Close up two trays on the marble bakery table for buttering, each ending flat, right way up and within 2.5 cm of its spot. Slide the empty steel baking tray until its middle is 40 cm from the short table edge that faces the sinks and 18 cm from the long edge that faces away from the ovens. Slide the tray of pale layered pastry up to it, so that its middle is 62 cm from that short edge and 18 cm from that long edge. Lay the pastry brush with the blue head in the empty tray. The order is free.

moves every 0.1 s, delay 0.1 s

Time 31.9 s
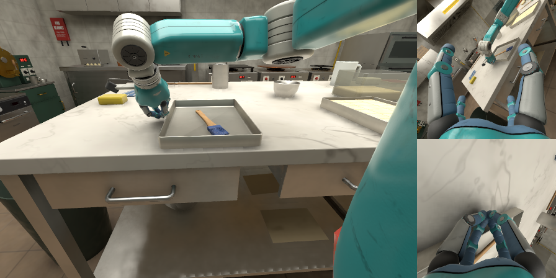C527 R464539369496580560567457561004t500492625i507500625m500509625r496500622e539494348 L418490255555507583583501445126t500573623i573500623m500427623r427500623e411535163

R495499500i491500495
R488499501t500507496i491500495
R481498502
R476498503m500492495r503500498
R475498504
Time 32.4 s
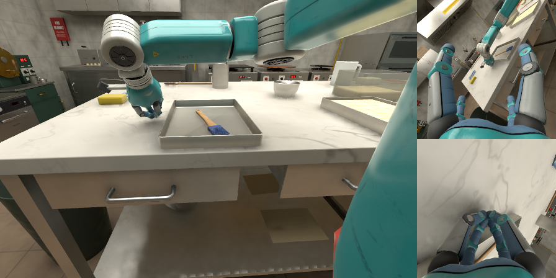C527 R456539370496580560567457561003t500492625i506500625m500509625r496500622e531494346 L418490255555507583583501445126t500573623i573500623m500427623r427500623e411535163

R476499503
R481499502r503500498
R486498502
R493498501t500506496
Rr503500498
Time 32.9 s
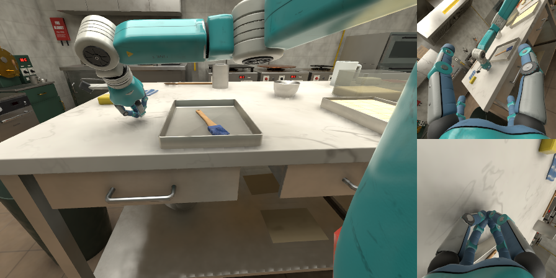C527 R447539371496580560567457561003t500492625i506500625m500509624r495500622e523494343 L418490255555507583583501445126t500573623i573500623m500427623r427500623e411535163

hold
Rm500493496
Rt500506497i492500496r502500499
Rt500500498i499500497m500499498r496500500
R500498500t500486500i513500500m500511500r483500502
R500497500t500478500i523500499m500520500r474500502
R501495499t500479500i523500500m500520500
R503486499t500488499r485500500
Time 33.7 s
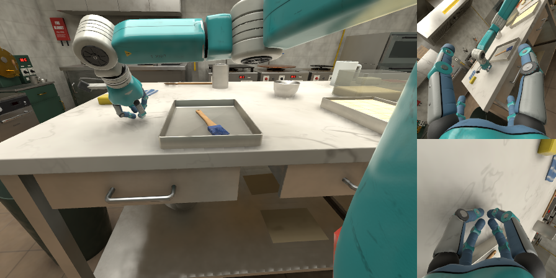C527 R447539371496580560567457561023t500480624i515500624m500516624r483500623e522493342 L418490255555507583583501445126t500573623i573500623m500427623r427500623e411535163

R507475499i508500500r494500500
R520471497i503500500
R536474495t500501500
R545481494t500501500
R546490494e542498510
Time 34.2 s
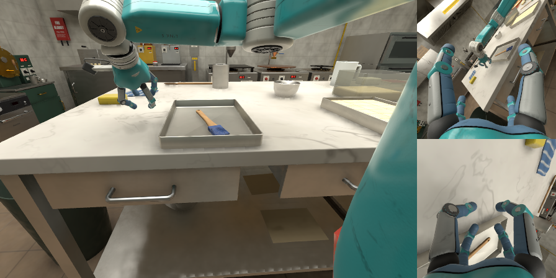C527 R455528370495580560567457561048t500469623i530500624m500530623r469500623e530488347 L418490255555506583583501445126t500573623i573500623m500427623r427500623e411535163

R535500495
R521508497t500501500m500499500r501500500
R509507499
hold
R501499500500499500500
